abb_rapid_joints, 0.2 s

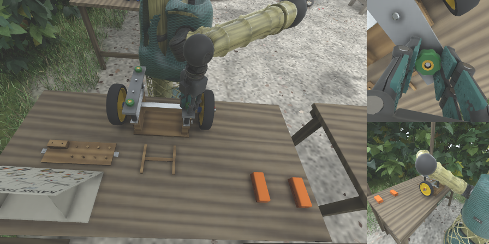R joints 122 3 -110 122 54 -87 -5, 220 -672 259, 0 -1 -100, 83 -56 0, 30. Torso joints 439. Base. Camera 279 -1115 768, -9 57 -82, 96 27 8
MoveAbsJ [121.9,2.6,-110.2,121.8,53.8,-86.7,-5.3], vmax, fine, tool0;
g_MoveTo 29.7;
Set_torso [439.3];
Set_base [0.0,0.0,0.0];

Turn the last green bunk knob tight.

MoveAbsJ [116.2,4.9,-113.6,121.8,56.8,-92.0,17.6], vmax, fine, tool0;
g_MoveTo 21.5;
